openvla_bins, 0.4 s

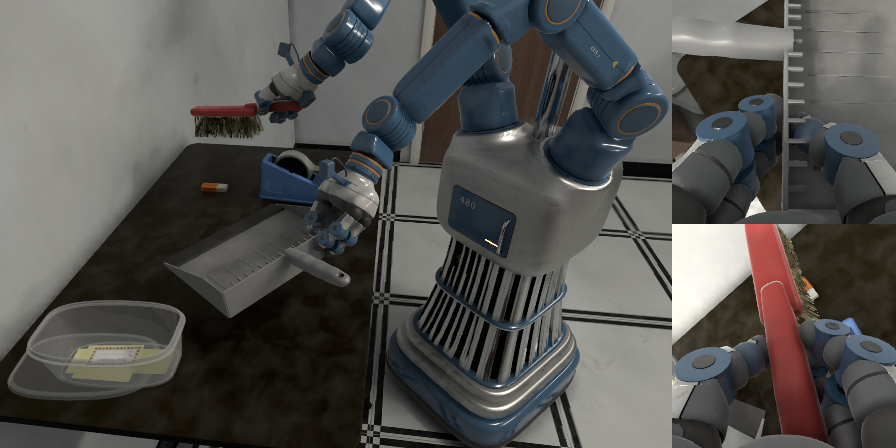R -134 -237 976, -72 47 51, 56 -3 83, 9, tips 0 -17 114, 15 18 117, -15 11 115. L -19 23 769, -49 87 -8, -73 -36 58, 0, tips 0 11 114, 15 -7 118, -15 -9 119. Camera 1359, 0 -82 -57

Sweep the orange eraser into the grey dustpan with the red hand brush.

88 130 132 127 80 99 0 128 128 128 128 127 127 128 128 128 119 117 151 126 96 105 0 128 128 128 128 128 128 128 128 128
